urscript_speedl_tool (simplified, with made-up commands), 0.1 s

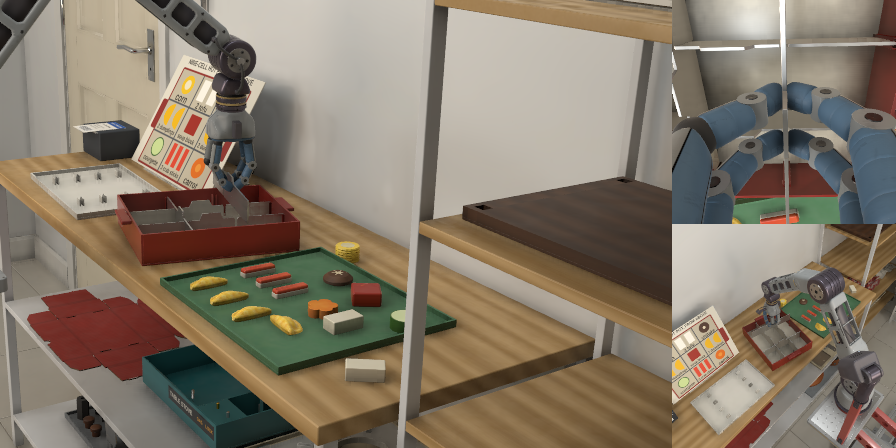R -192 544 1885, -2 100 4, 93 0 37, 0, tips 18 -5 146, 18 7 146, -18 7 146, -18 -5 146. Base. Camera 657, 1 31 95, 100 -4 0

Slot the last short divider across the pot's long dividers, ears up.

speedl(in_tool([-0.007, 0.004, 0.038, 0.00, 0.00, 0.00]), a=5)
rq_move(255)
set_thumb([0.000, 0.000, 0.000])
set_index([0.000, 0.000, 0.000])
set_middle([0.000, 0.000, 0.000])
set_ring([0.000, 0.000, 0.000])
set_base([0.000, 0.000, 0.00])
